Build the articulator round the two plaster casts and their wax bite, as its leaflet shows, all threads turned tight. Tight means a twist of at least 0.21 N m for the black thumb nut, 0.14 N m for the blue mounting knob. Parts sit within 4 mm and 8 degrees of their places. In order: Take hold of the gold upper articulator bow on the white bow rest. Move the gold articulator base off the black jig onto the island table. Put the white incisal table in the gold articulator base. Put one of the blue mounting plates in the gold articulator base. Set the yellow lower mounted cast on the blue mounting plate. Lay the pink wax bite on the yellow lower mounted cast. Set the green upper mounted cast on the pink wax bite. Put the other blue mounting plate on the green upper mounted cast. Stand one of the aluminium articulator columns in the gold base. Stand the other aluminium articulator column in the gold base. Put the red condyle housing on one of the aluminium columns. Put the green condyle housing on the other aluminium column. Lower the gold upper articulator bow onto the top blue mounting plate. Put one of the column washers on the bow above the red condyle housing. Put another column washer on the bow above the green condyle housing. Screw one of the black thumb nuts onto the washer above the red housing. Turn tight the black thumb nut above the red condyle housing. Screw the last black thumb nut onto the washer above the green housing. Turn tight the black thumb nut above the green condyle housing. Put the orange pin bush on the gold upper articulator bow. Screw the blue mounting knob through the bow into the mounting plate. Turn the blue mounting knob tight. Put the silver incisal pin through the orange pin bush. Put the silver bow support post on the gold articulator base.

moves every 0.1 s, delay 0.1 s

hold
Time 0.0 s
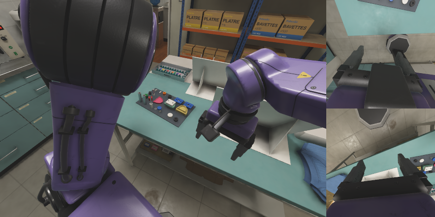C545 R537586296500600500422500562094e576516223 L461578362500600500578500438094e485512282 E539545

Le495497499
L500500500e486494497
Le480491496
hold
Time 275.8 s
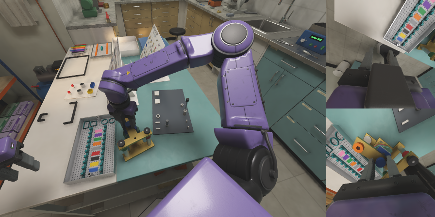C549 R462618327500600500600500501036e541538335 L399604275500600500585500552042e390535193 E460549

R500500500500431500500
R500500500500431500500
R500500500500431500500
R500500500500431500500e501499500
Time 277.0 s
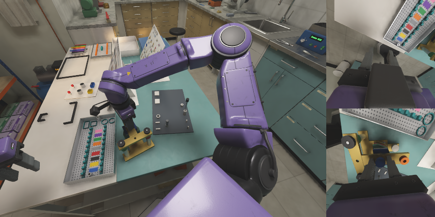C549 R462618327500600500422500563036e542540336 L399604275500600500585500552042e390535193 E460549

R500500500500431500500
R500500499500431500500
R500500500500431500500
R500500500500431500500
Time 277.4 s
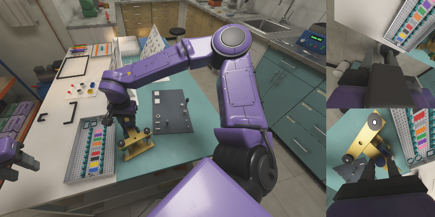C549 R462619327500600500401500487036e542540336 L399604275500600500585500552042e390535193 E460549

R500500500500431500500
R500500500500431500500
R500500500500443500500
R500500500500464500500
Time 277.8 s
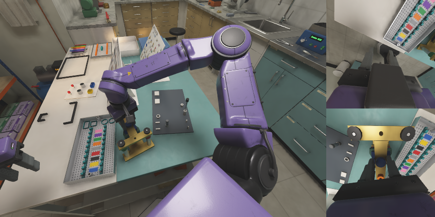C549 R462619327500600500440500420036e542541336 L399604275500600500585500552042e390535193 E460549

R500500500500485500483
hold
hold
hold
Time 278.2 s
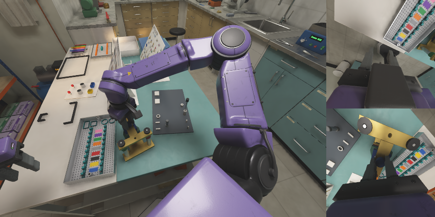C549 R462619327500600500451500413027e542541337 L399604275500600500585500552042e390535193 E460549

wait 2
R500500500500524500490
R500500500500548500500e499496498
R500500500500567500500
R500500500500571500500
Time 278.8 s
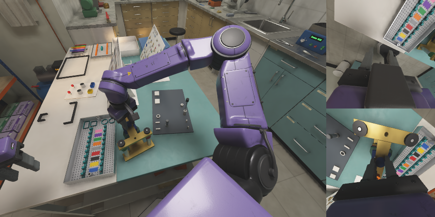C549 R462619327500600500426500433026e542540336 L399604275500600500585500552042e390535193 E460549

R500500500500572500500
R500500500500573500500
R500500500500573500500
R500500500500573500500
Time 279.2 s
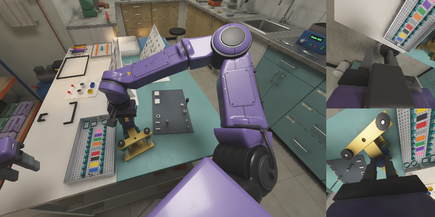C549 R462619327500600500401500512026e542540336 L399604275500600500585500552042e390535193 E460549

R500500500500573500500
R500500500500573500500
R500500500500573500500
R500500500500573500500
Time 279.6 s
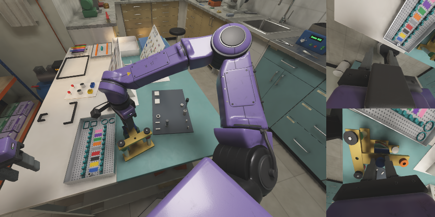C549 R462619327500600500444500583026e542540336 L399604275500600500585500552042e390535193 E460549

R500500500500573500500
R500500500500573500500e499496497
R500500500500573500500
R500500500500573500500
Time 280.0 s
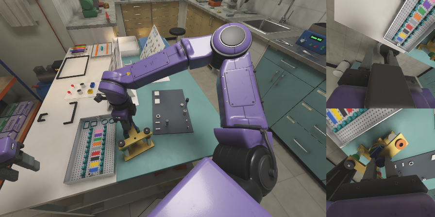C549 R462619327500600500527500596026e541539335 L399604275500600500585500552042e390535193 E460549

R500500500500573500500
R500500500500573500500
R500500500500573500500
R500500500500573500500
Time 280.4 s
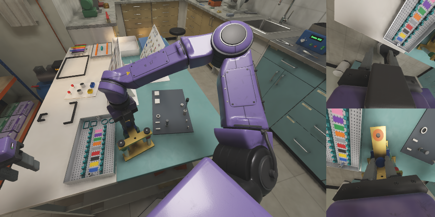C549 R462619327500600500590500543026e541538335 L399604275500600500585500552042e390535193 E460549

R500500500500573500500
R500500501500573500500
R500500501500573500500
R500500501500573500500
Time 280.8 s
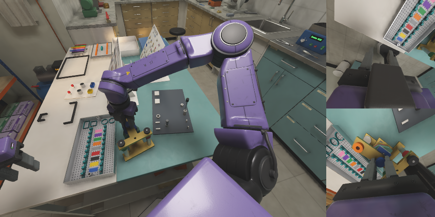C549 R462619327500600500591500459026e541537335 L399604275500600500585500552042e390535193 E460549

R500500500500573500500e499494497
R500500500500570500500
R500500500500557500500
R500500500500540500500
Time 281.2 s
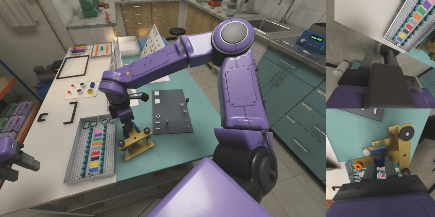C549 R462619327500600500530500405026e541536334 L399604275500600500585500552042e390535193 E460549

R500500500500521500500
hold
hold
hold
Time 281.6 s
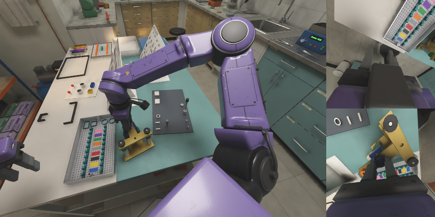C549 R462619327500600500505500400026e541536333 L399604275500600500585500552042e390535193 E460549

R501500500500500500510
hold
hold
hold
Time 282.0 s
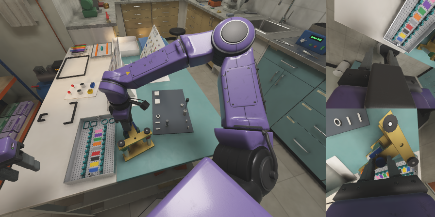C549 R462619327500600500504500400036e541536333 L399604275500600500585500552042e390535193 E460549

R500500500500496500500
R500500500500477500500
R500500500500456500500
R500499500500439500500
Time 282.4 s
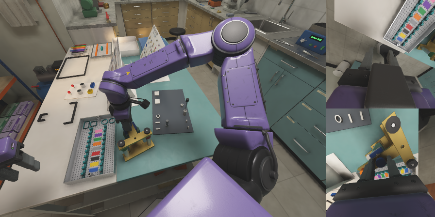C549 R462619327500600500526500403036e541536334 L399604275500600500585500552042e390535193 E460549

R500499500500433500500
R500500500500431500500
R500500500500431500500
R500500500500431500500
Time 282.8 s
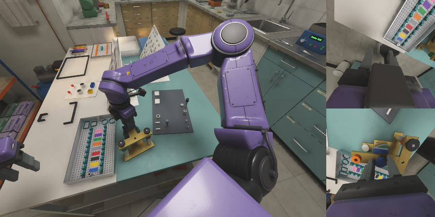C549 R462619327500600499587500451036e541537334 L399604275500600500585500552042e390535193 E460549

R500500500500431500500
R500500500500430501500
R500500500500430501500
R500500500500431501500
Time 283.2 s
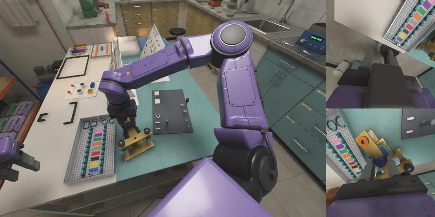C549 R462619327500600500595500531036e541539335 L399604275500600500585500552042e390535193 E460549

R500500500500431500500
R500500500500431500500
R500500500500431500500
R500500500500431500500
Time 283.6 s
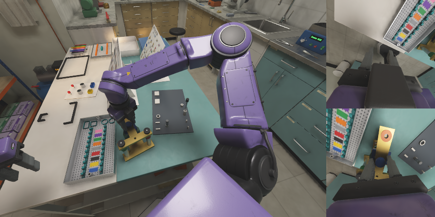C549 R462619327500600500543500590036e541539336 L399604275500600500585500552042e390535193 E460549

R500500500500431500500
R500500500500430500500
R500500500500430500500
R500500500500431500500
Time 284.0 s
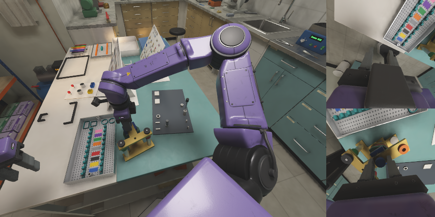C549 R462619327500600500463500593036e541540336 L399604275500600500585500552042e390535193 E460549

R500500500500431500500
R500500500500431500500
R500500500500431500500
R500500500500431500500
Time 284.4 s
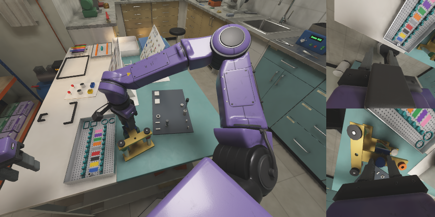C549 R462619327500600500407500537036e542540336 L399604275500600500585500552042e390535193 E460549

R500500500500431500500
R500500500500430500500
R500500500500430500500
R500499500500431500500
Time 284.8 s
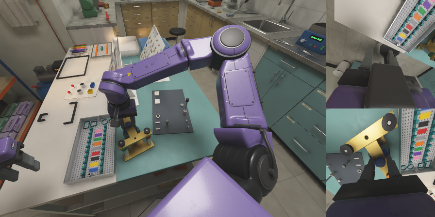C549 R462619327500600500410500457036e542541336 L399604275500600500585500552042e390535193 E460549

R500499499500435500500
R500500499500454499500
R501500500500475499500
hold
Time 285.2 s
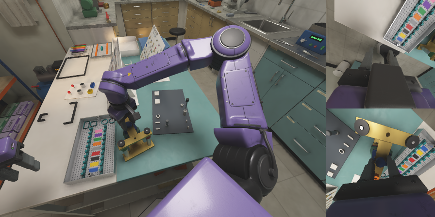C549 R462619327500600500450500414036e542541337 L399604275500600500585500552042e390535193 E460549

hold
R500500500
R500500500500500500482
hold
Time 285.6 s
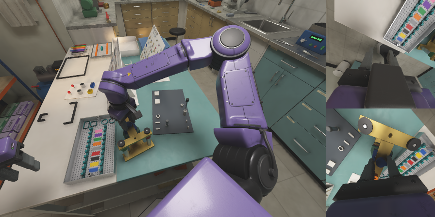C549 R462619327500600500451500413027e542541336 L399604275500600500585500552042e390535193 E460549

R500500500
hold
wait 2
R500500500500524500500e500497498
R500500500500548500500
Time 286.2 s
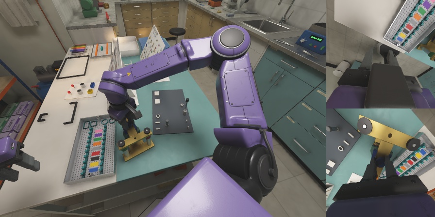C549 R462619327500600500447500415027e542541336 L399604275500600500585500552042e390535193 E460549

R500500500500567500500
R500500500500572500500
R500500500500573501500
R500500500500573500500
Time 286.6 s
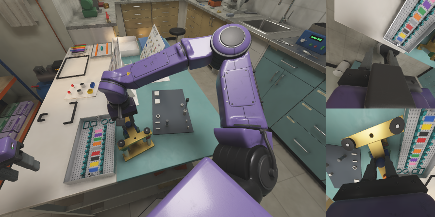C549 R462619327500600500402500480027e542540336 L399604275500600500585500552042e390535193 E460549

R500500500500573500500
R500500500500573500500
R500500500501573500500
R500500500500573500500
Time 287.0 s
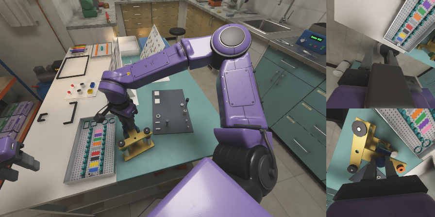C549 R462619327500600500421500561027e542540336 L399604275500600500585500552042e390535193 E460549

R500500500500573500500
R500500500500573500500e500496498
R500500500501573500500
R500500500500573500500
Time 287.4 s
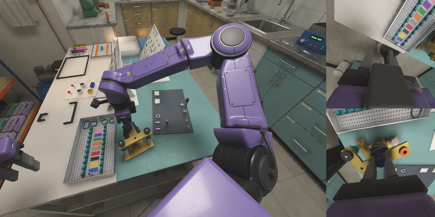C549 R462619327500600500495500600027e541539335 L399604275500600500585500552042e390535193 E460549

R500500500500573500500
R500500500500573500500
R500500500500573500500
R500500500500573500500
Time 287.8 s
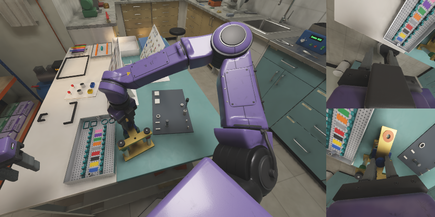C549 R462619327500600500572500569027e541539335 L399604275500600500585500552042e390535193 E460549

R500500500500573500500
R500500500500573500500
R500500500500573500500
R500500500500573500500e498495497
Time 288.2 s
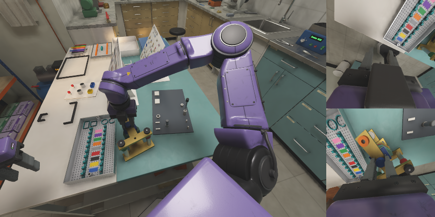C549 R462619327500600500600500490027e541538335 L399604275500600500585500552042e390535193 E460549

R500500500500573500500
R500500500500573500500
R500500500500573500500
R500500500500570500500
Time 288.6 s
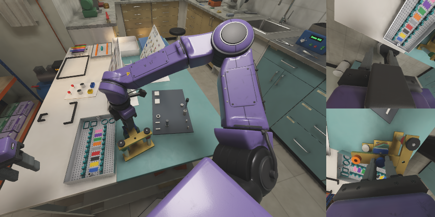C549 R462619327500600500557500418027e541537334 L399604275500600500585500552042e390535193 E460549

R500500500500556500500
R500500500500539500500
R500500500500521500500
hold
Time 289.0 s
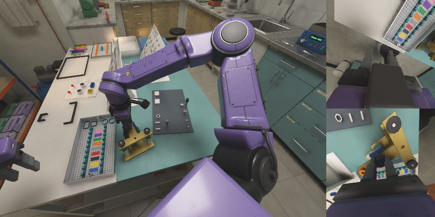C549 R462619327500600500507500400027e541536334 L399604275500600500585500552042e390535193 E460549

hold
hold
hold
R500500500500500500510
hold
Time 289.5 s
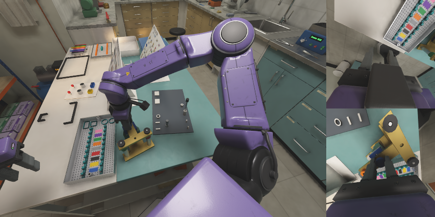C549 R462619327500600500505500400028e541536334 L399604275500600500585500552042e390535193 E460549

hold
hold
R500500500500488500500
R500500500500466500500
R500500500500446500500
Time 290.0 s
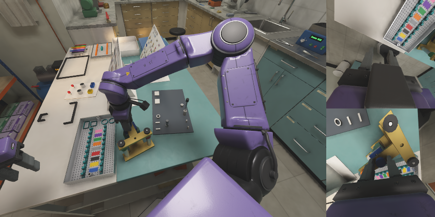C549 R462619327500600500511500401037e541536334 L399604275500600500585500552042e390535193 E460549

R500500500500435500500
R500500500500431500500
R500500500500431500500
R500500500500430500500
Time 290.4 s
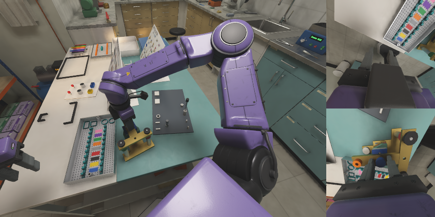C549 R462619327500600500576500435037e541538335 L399604275500600500585500552042e390535193 E460549

R500499500500431500500
R500499500500430500500
R500500500500431500500
R501500500500431500500
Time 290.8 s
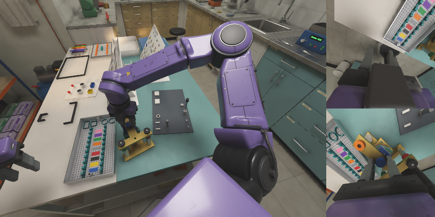C549 R462619327500600500599500511037e541539335 L399604275500600500585500552042e390535193 E460549

R501500500500431500500
R500500500500431500500
R500500500500430500500
R500500500500430500500
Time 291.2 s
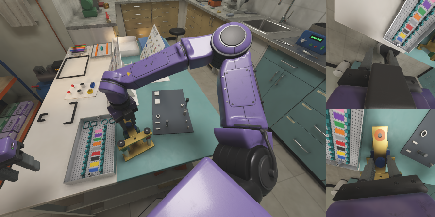C549 R462619327500600500560500580037e541539336 L399604275500600500585500552042e390535193 E460549

R500500500500431500500
R500500500500431500500
R500500500500431500500
R500500500500430500500
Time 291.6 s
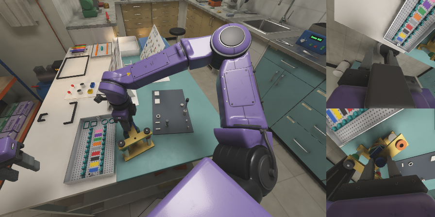C549 R462619327500600500483500599037e541540336 L399604275500600500585500552042e390535193 E460549

R500500500500431500500
R500500500500431500500
R500500500500431500500
R500500499500430500500
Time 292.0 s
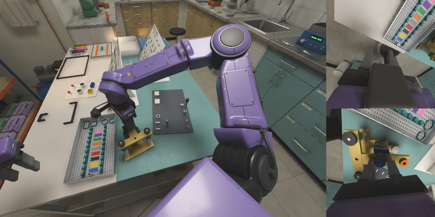C549 R462619327500600500416500555037e542540336 L399604275500600500585500552042e390535193 E460549

R500500500500430500500
R500500500500431500500
R500500500500431500500
R500500500500431499500
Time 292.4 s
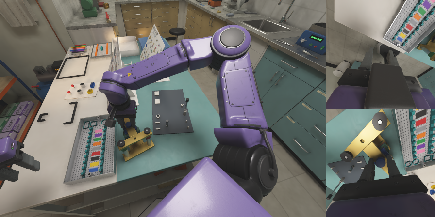C549 R462619327500600500403500476037e542541337 L399604275500600500585500552042e390535193 E460549

R500500500500431499500
R500499500500443500500
R500499500500464500500
hold
